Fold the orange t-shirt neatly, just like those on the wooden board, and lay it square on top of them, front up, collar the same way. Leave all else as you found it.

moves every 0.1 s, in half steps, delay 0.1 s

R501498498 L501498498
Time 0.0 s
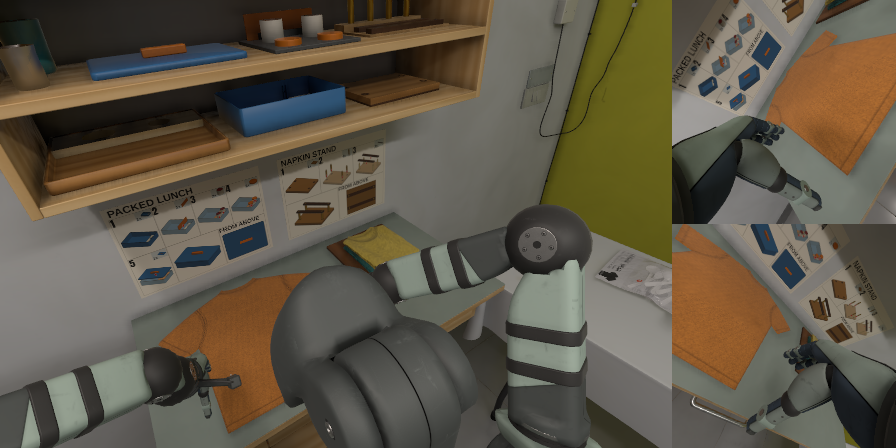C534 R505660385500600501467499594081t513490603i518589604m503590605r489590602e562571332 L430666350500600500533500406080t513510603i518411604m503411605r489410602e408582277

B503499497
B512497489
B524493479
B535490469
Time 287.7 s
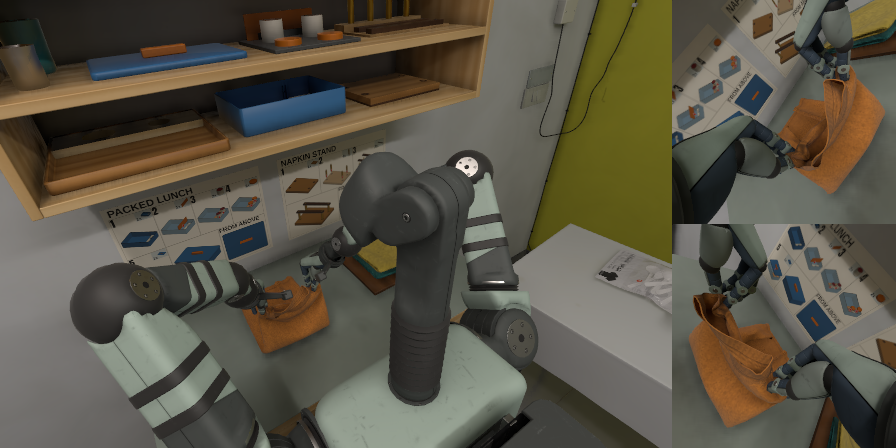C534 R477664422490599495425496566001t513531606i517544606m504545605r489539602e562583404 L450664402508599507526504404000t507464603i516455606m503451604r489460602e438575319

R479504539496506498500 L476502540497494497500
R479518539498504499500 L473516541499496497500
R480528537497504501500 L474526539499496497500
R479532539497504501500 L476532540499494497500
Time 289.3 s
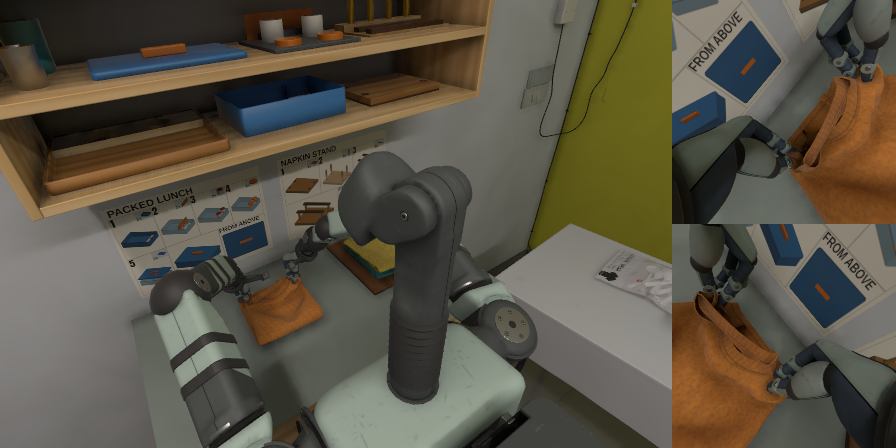C534 R459689455492599488432503573001t512531606i517544606m504545605r489539602e537607413 L429689436515599502537496407000t507464603i516455606m503451604r489460602e436604349

R498506504 L498504504
hold
L501498498
hold
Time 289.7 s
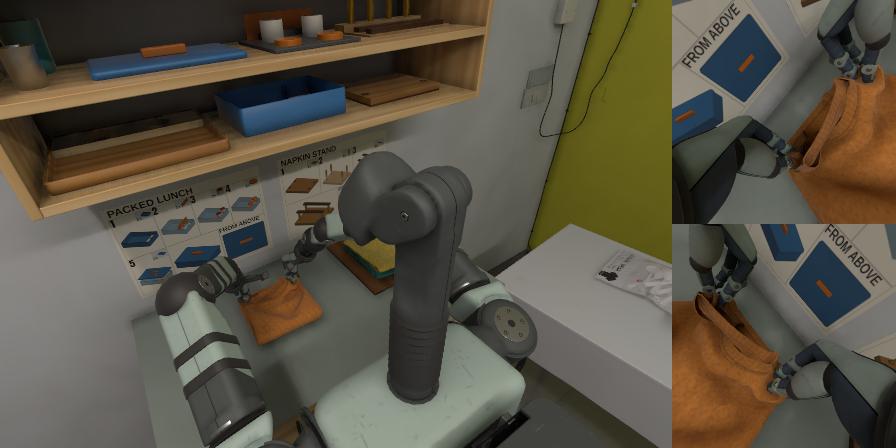C534 R458690456492599488432503574001t512531606i517544606m504545605r489539602e535610414 L429690437515599502538496408000t507464603i516455606m503451604r489460602e437607350

hold
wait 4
R499500502 L501500498
R498504504498500499500 L498504499
R498508505 L498508499498500499500
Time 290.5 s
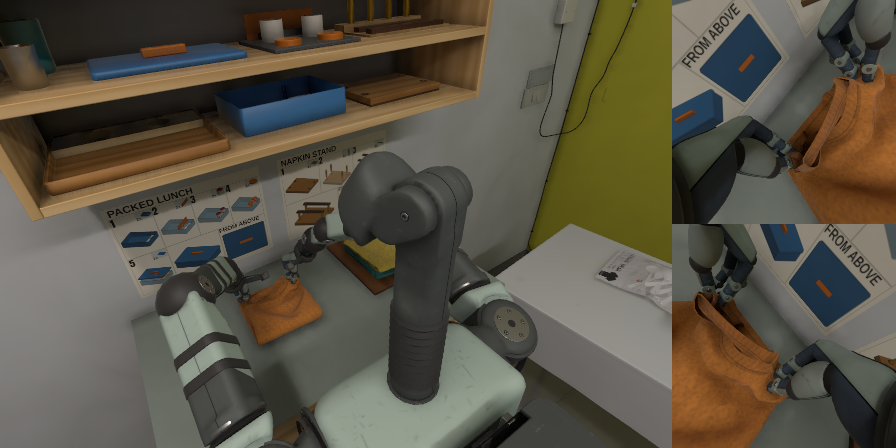C534 R458690457492599488432503574001t512531606i517544606m504545605r489539602e535610414 L428690438515599502538497408000t507464603i516455606m503451604r489460602e437607351

R497508507498500499500 L498508499496500498500
R497510507498500499500 L498508499
R497508507498500499500 L498508499498500499500
R497506507498500499500 L498508499
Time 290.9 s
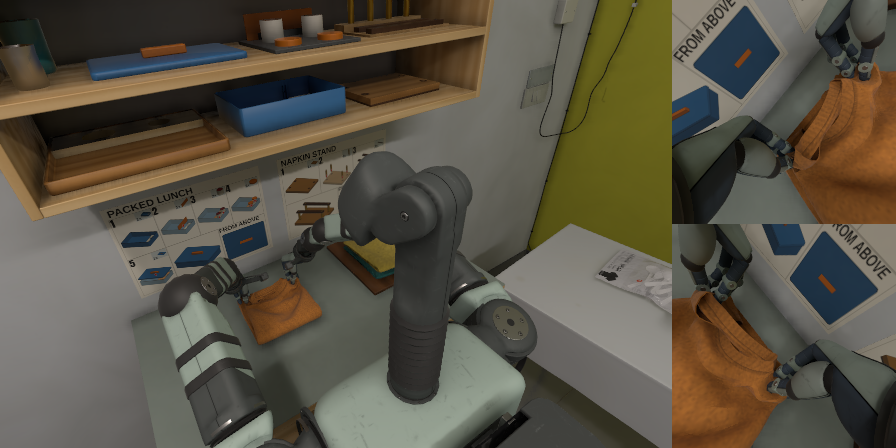C534 R457693458493599486432505574001t513531606i517544606m504545605r489539602e533613414 L428692438516599501538495408000t507464603i516455606m503451604r489460602e437609352

R498506504498500499500 L498506499498500499500
hold
hold
R503498499
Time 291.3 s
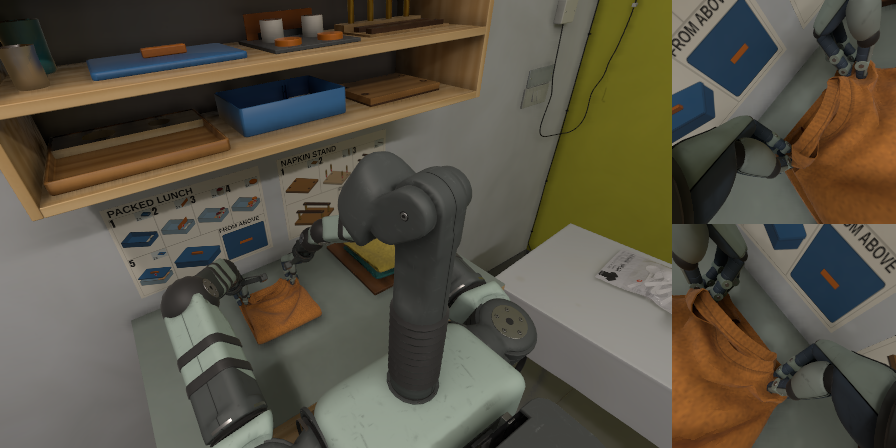C534 R456694460493599485433507574001t513531606i517544606m504545605r489539602e532615413 L427694438516599499538493408000t507464603i516455606m503451604r489460602e437611352

hold
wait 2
R500498500t502521492i500488495 L500500500t507486495i500514495
R497498501501502498500t501513495i501494498m499500499r500505501 L498498504t506494497i501507497m500499500r500495500
R497498503t500500498i501504499m499506500r499513501 L498498504t506505500i502495500m500496501r500490500
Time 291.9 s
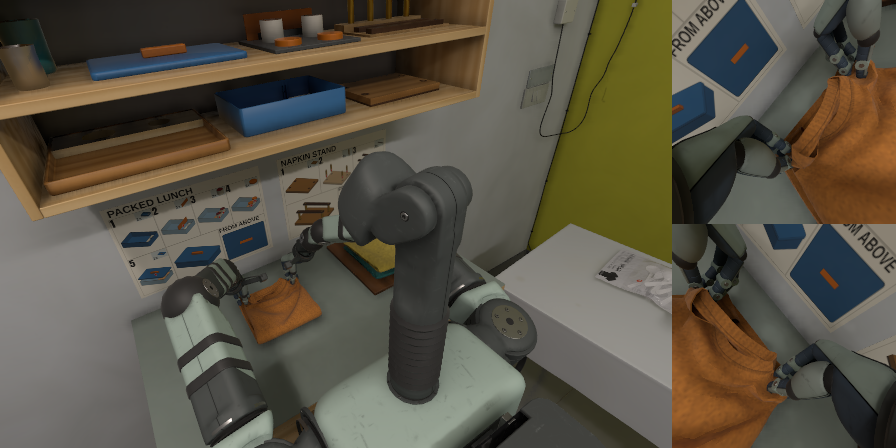C534 R456694460493599485433507574001t513531606i517544606m504545605r489539602e532616413 L427694438516599499538493408000t507464603i516455606m503451604r489460602e437611352

R498498504500500500500t500493499i500510500m499509500r500512500 L497498503t506511501i502491499m500495501r500487500
R500498504t500492499i500511499m500508500r500511499 L497498503t506512501i501490499
R499496502t500492499r501507499 L499496502t503510501i501492499r500493500
R501488498t500496500i500503499 L501488498t501504500i500497500
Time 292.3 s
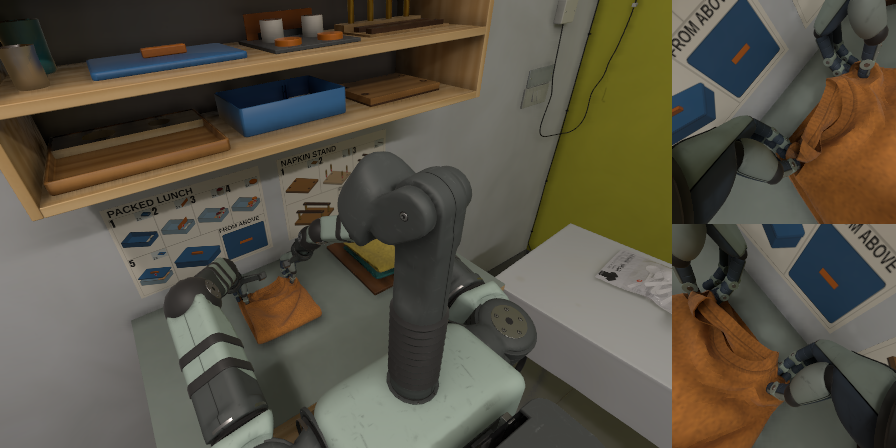C534 R456694461494599485433507574013t513527605i518552606m503553605r489551602e530617413 L426694440516599499538493408012t512472604i517448605m503446605r489448602e438612353

R501478498t500499500i500499500 L502478496
R501468498 L502468496i500501500
R502464496i500499500 L502462496502500501500
R505468493505498502500 L502468495507502503500
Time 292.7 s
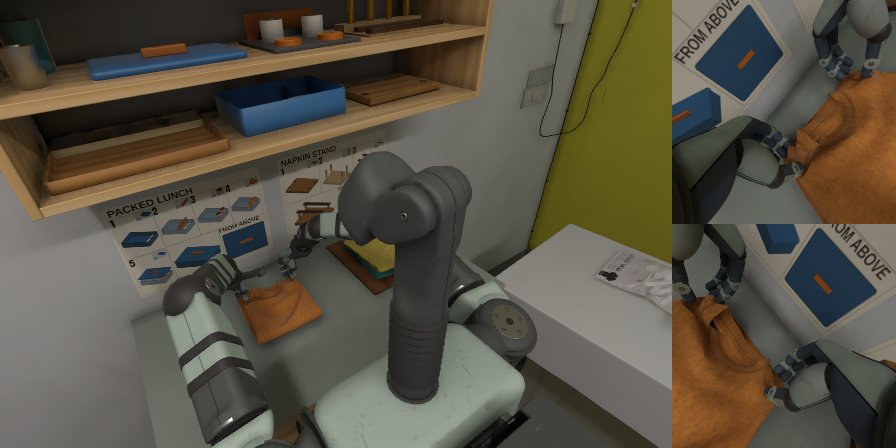C534 R455690462493599485433507574018t513524604i518555605m503555605r489555602e530614412 L426690440516599499538493408018t513476604i517445605m503446605r489445602e438609352

R507472490510496507500 L504474491510504507500
R511474485514494508500 L508478486512506507500
R513478480514494508500e535480509 L510478482514506508500
R516482474514496508500 L515482476514506508500
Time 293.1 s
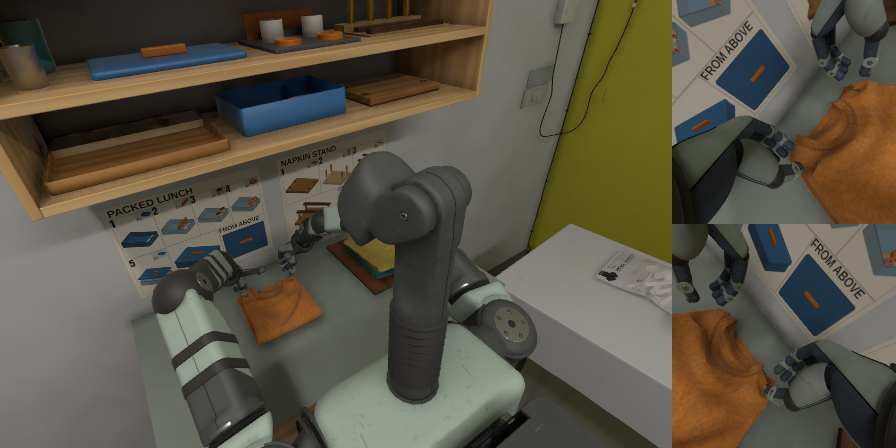C534 R456684460490599491431499572018t513524604i518554605m503555605r489555602e535608413 L427684439512599506536501407018t513476604i518445605m503446605r489445602e437603349

R519488471512496507500 L514486473512504507500
R516492474510496507500 L512492477510504507500
R511496481507496505500 L508496482507502505500
R507500490503498503500
